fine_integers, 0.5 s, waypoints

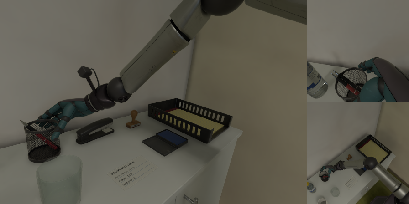R 731 278 82, -4 75 -66, 100 5 0, 96, tips 15 -12 123, 21 106 124, 4 106 125, -13 107 122, -28 104 102. Camera 228 398 330, 63 -71 -30, -72 -69 11
73093,27790,8222,-16640,-17485,-7560,9600,1494,-1203,12307,2111,10565,12424,395,10633,12532,-1254,10668,12163,-2815,10436,10223

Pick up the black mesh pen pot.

72975,29131,7063,-16657,-17472,-7584,9600,1492,-1200,12307,2112,10562,12425,393,10631,12533,-1256,10666,12164,-2816,10434,10224
